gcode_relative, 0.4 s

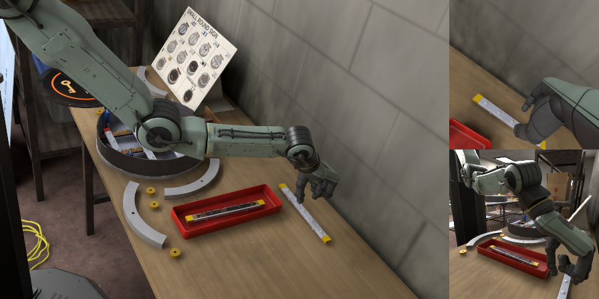R 750 307 76, 0 0 -100, 76 65 0, 18, tips 19 30 149, 20 82 150, 8 52 90, -13 49 79. Base. Camera 607 -714 908, -10 80 -59, 96 23 16

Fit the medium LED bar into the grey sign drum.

G91 G1 X2.0 Y0.0 Z-16.4 A0.0 B0.0 C0.0 S18.5
